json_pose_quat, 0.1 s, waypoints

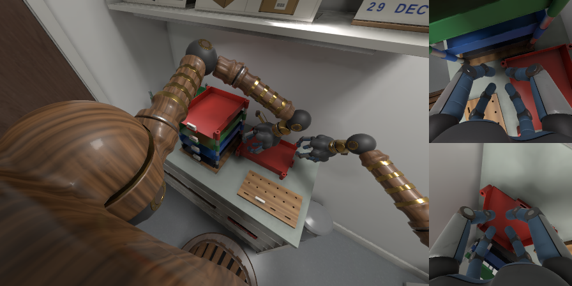R 801 -46 117, 30 48 -82, -93 33 -15, 38, tips 0 -29 179, 29 0 179, 0 29 179, -29 0 179. L 617 201 179, 1 54 -84, 84 45 30, 38, tips 0 29 179, 29 0 179, 0 -29 179, -29 0 179. Base. Head 38 49. Camera 100 46 771, 51 40 -76, 61 -79 0
{"right": {"position": [0.801, -0.046, 0.117], "rotation": [0.277, -0.570, 0.767, 0.105], "gripper": 0.038, "thumb": [0.000, -0.029, 0.179], "index": [0.029, 0.000, 0.179], "middle": [0.000, 0.029, 0.179], "ring": [-0.029, 0.000, 0.179]}, "left": {"position": [0.617, 0.201, 0.179], "rotation": [0.132, -0.462, -0.841, -0.249], "gripper": 0.038, "thumb": [0.000, 0.029, 0.179], "index": [0.029, 0.000, 0.179], "middle": [0.000, -0.029, 0.179], "ring": [-0.029, 0.000, 0.179]}, "base": [0.000, 0.000, 0.000], "head": [0.656, 0.863]}

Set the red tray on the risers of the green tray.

{"right": {"position": [0.837, -0.010, 0.103], "rotation": [0.254, -0.519, 0.808, 0.116], "thumb": [0.000, -0.030, 0.179], "index": [0.030, 0.000, 0.179], "ring": [-0.030, 0.000, 0.179]}, "left": {"position": [0.627, 0.201, 0.142], "rotation": [0.122, -0.416, -0.864, -0.256], "gripper": 0.039, "thumb": [0.000, 0.030, 0.179], "middle": [0.000, -0.028, 0.179], "ring": [-0.029, 0.000, 0.178]}, "base": [0.000, 0.001, 0.000], "head": [0.650, 0.864]}
